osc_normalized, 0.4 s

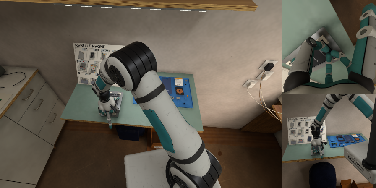R 503 298 21, 0 0 -100, 28 96 0, 9, tips 0 -12 132, 106 -35 135, 8 9 133, -8 10 133, -106 -35 135. Base. Camera 16 176 817, 60 -11 -79, -17 -99 0

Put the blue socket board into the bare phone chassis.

[0.000, 0.000, 0.000, 0.000, 0.000, 0.000, 0.71, 0.000, -0.034, 0.000, 0.036, -0.012, -0.033, 0.018, 0.027, 0.000, -0.018, 0.027, 0.000, -0.041, -0.010, -0.033, 0.000, 0.000, 0.000]
